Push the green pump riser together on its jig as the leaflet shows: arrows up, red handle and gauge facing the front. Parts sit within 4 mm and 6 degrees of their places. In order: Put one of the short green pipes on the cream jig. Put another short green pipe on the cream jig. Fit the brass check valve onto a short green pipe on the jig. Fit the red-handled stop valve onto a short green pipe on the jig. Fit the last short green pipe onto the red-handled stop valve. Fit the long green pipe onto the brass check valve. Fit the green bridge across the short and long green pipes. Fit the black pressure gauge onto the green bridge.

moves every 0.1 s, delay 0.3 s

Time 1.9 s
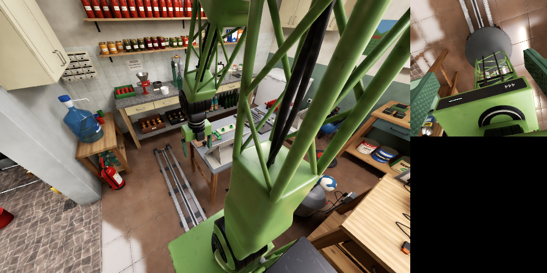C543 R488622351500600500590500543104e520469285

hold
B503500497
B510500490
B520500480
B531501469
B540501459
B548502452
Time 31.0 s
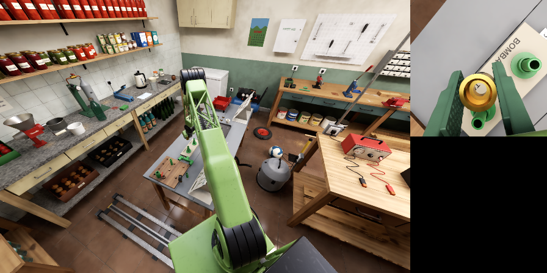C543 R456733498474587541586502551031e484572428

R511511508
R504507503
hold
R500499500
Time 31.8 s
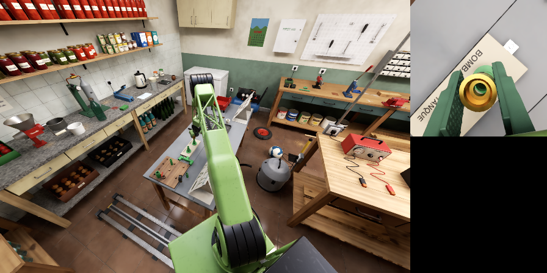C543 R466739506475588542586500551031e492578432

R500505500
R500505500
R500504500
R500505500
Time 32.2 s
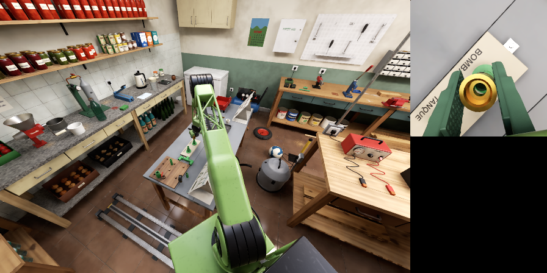C543 R466741506476588541586500552031e491580433

R500505499
R500505499
R500505500
R500505500
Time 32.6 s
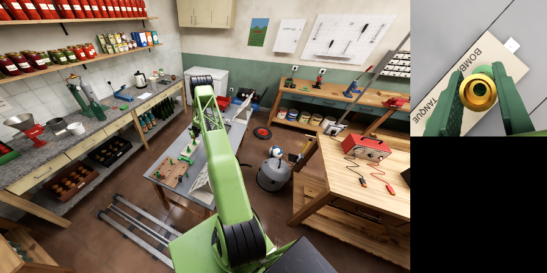C543 R466743506476588541586500552031e491581434

R501505500
R501504500
R500504500
R500504500
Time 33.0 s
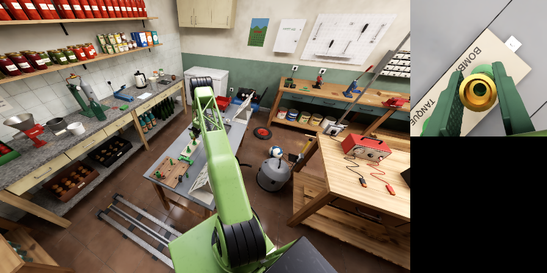C543 R466745506476588541586500552031e491584434

R500504500
hold
hold
R500502500
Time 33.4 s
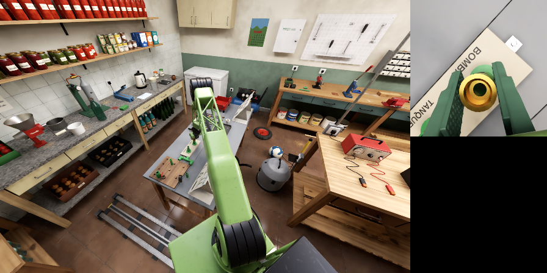C543 R466746506475588541585500552031e491585435

R500501501500500500524
R500500501
hold
hold
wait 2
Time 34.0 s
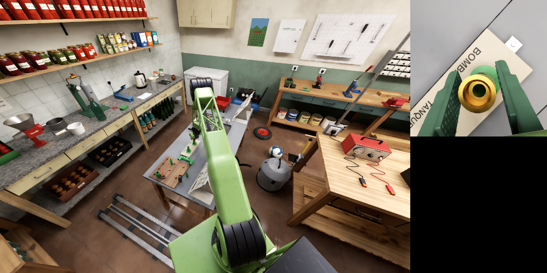C543 R466746506475588541585500552052e491585435

R501495497
R503489494
R505481491
R504477488
R498473480500498500500
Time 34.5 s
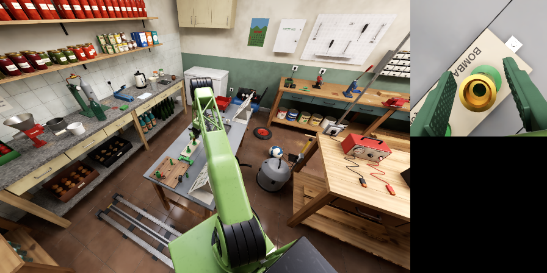C543 R466745505475588541585500552055e492582434

R491472471499496499515
R483477463498493499500
R478484458498492499500
R474490456497491498500
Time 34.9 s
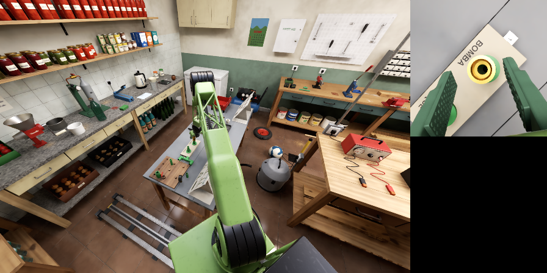C543 R467734498475588541584500553055e491570429

R472493455497490498500
R471496455498490499500
R472499455498489499500
R471500455498488498500
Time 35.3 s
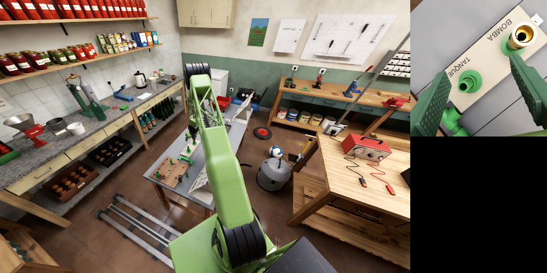C543 R457727480472590535577500563070e483560422

R470501456499488498500
R470503456499488499500
R470504456498488499500
R470505457499488499500
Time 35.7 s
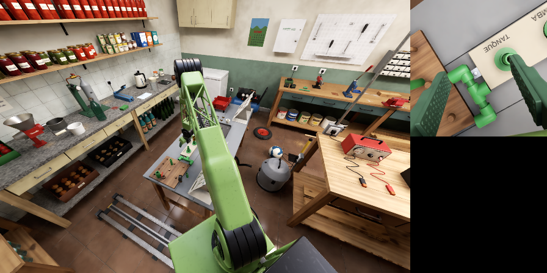C543 R444727460469591528566499575070e472556416

R470506457499488499500
R470507457499487499500
R470508458499487499500
R470510458499488499500
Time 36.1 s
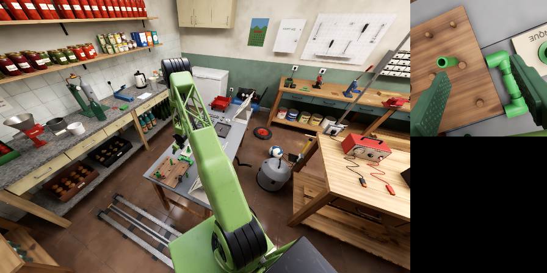C543 R431728442466592521551499586070e459556410

R470511459499488499500
R470513460499488499500
R470515461500489499500
R472517466500490499500
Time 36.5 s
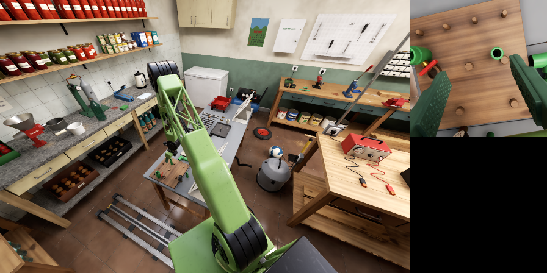C543 R418732423465593514534499594070e444559404

R477519472499492500500
R485517483499495500500
R491514492499497500500
R496507496
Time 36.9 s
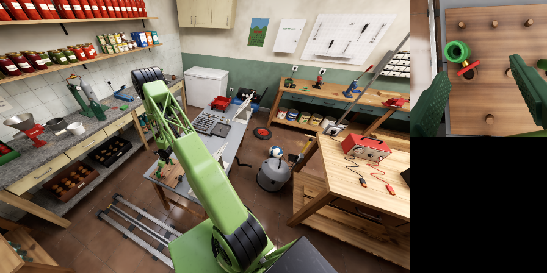C543 R406739407465593508518499598070e430565398

R499502499
hold
hold
R496511500500500500496
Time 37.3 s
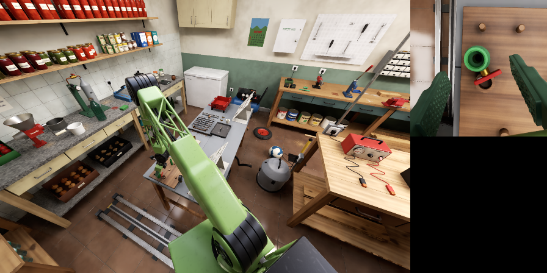C543 R402744404464593505515500599070e427569398

R492521501
R490525501
R492521502
R493518501
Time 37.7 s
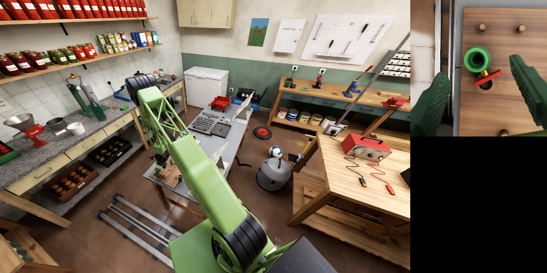C543 R401747404464593505515500599066e424574399

R493516501500499500500
R495513500
R496511500
R497508501
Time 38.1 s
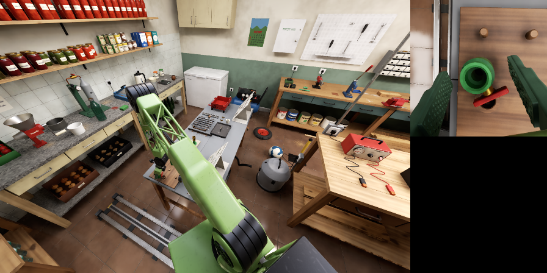C543 R397756404464593505515500599066e421582400

R498505500
R499502500
hold
R500500500500500500460
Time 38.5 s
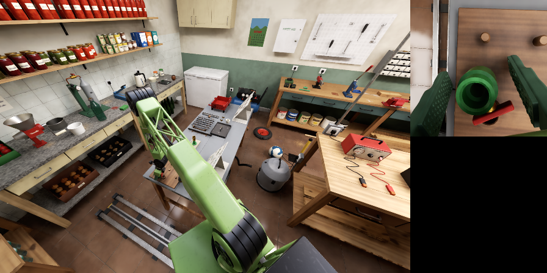C543 R396760404464593505514500599066e419586400

R500500500500500500460
R500500500500500500460
R500500500500500500460
R501500500500500500461
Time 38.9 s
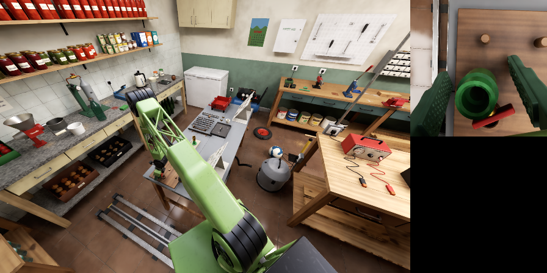C543 R396760405464593505514500599059e419586400

hold
R500500500
hold
hold
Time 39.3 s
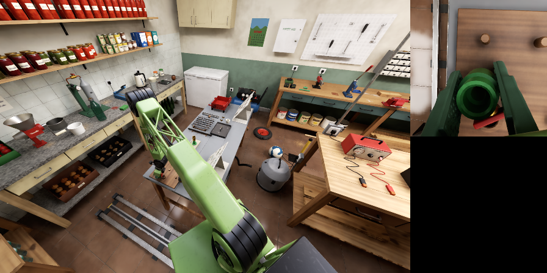C543 R396761405464593505514500599034e419586400

hold
R500494500
R500486500500501499500
R501477500500503499500
R502472503499505499500
R510470511497514498500
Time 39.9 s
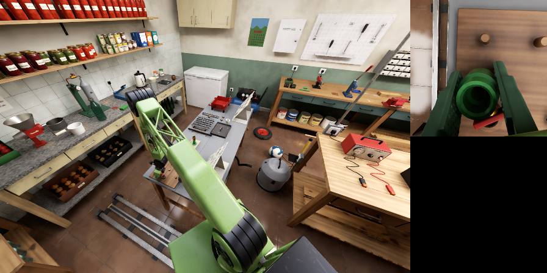C543 R396759404465593505514500599034e420583399

R517471519495523496500
R520477523494527495500
R520483524494529495500
R520487523494529495500
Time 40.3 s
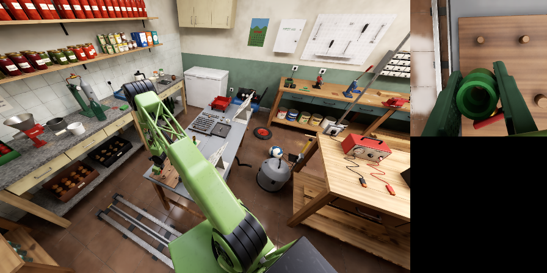C543 R399747408468594507530503595034e425570397

R519489521495529495500
R518491521496529496500
R517493521496529496500
R517494520496529496500
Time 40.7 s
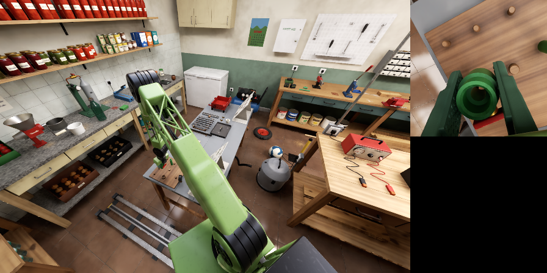C543 R407740418479597510567507574034e432563398

R516494518496529496500
R516494517496527496500
R515495517497526496500
R514495517498527496500
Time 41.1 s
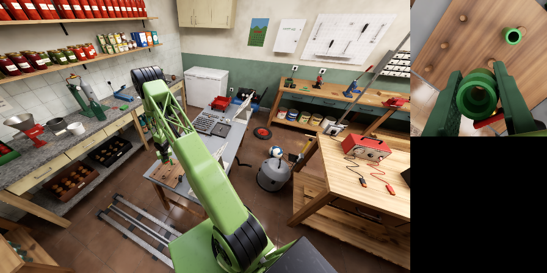C543 R415737426489599511593506537034e436561400

R515495516499528496500
R516496517499529496500
R516497517499529496500
R515497517499529496500
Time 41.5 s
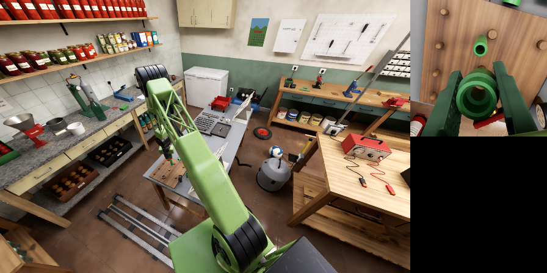C543 R422735433499600509600501496034e440560402

R515496516499529496500
R516497516500530496500
R516498516500529495500
R515498516500529495500
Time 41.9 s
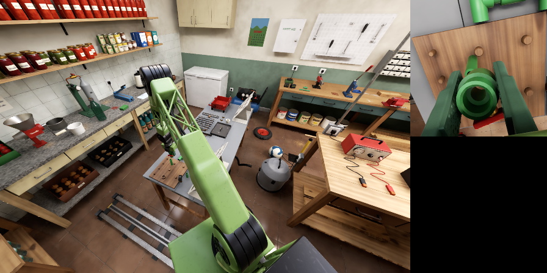C543 R429733441508599506588495453034e444561405

R515497517501529495500
R516498517502529495500
R516498517502529495500
R516499518502529495500
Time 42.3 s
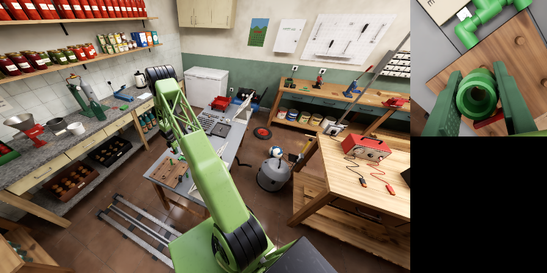C543 R435732448517599500559490420034e448563409

R517499518502529495500
R518500518502529494500
R517501519502529494500
R518502521503529494500
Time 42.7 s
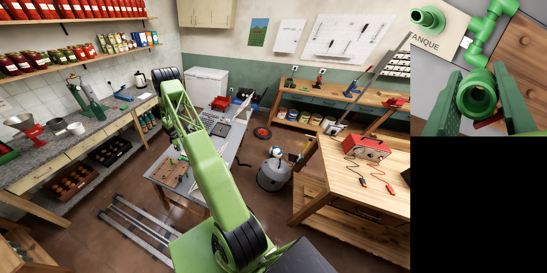C543 R443731455523597494517490402034e453567414

R520504522503528494500
R520507522502527494500
R519510521502525495500
R514512517502519495500
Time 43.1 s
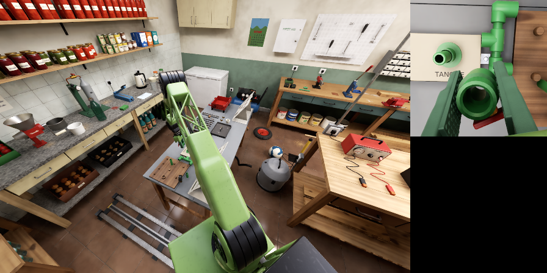C543 R450732464527595486472494404034e459573420

R509513510501513496500
R504510504500507498500
hold
R500500500
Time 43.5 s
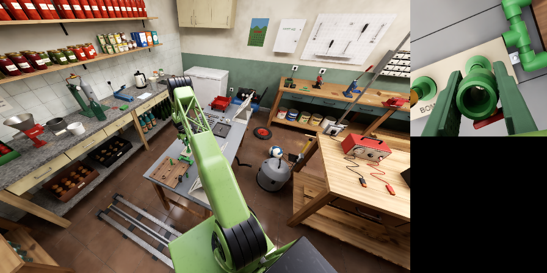C543 R458736472528594479442499418034e464582426

hold
hold
R500501500501500500500
R500503499501501500500
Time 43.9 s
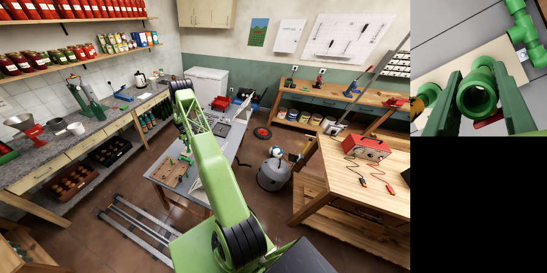C543 R458738473528593478439500421034e464584426

R500505499
R500506500
R500505500
R500505500
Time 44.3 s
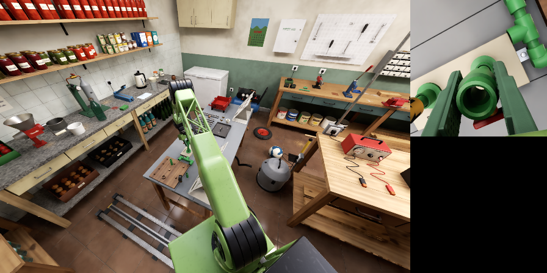C543 R458740472528593478438500421034e464584426

R500505500
R500506500
R500505500
R500505500
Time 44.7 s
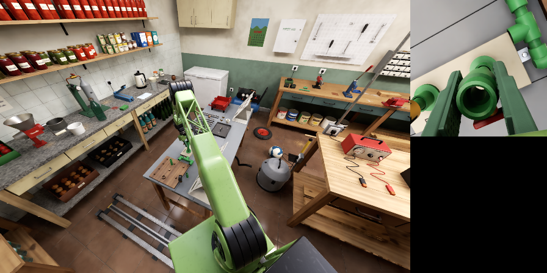C543 R458742473528593478438500421034e464586427

R500505500
R500505500
R500505500
R500505500
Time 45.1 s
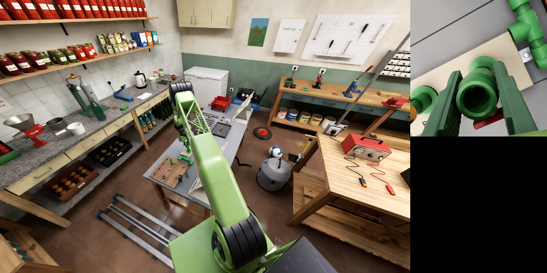C543 R458744473528593478438500421034e464588428

hold
hold
R500502501
R500501501500500500526
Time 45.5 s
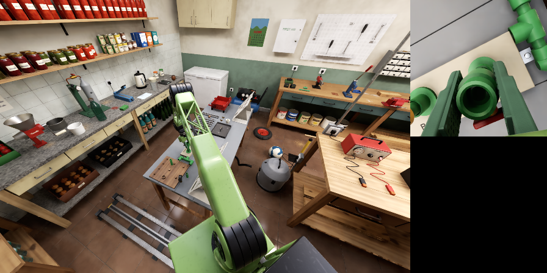C543 R458745473528593478438500421034e463589428

R500500500
hold
R500499500
hold
hold
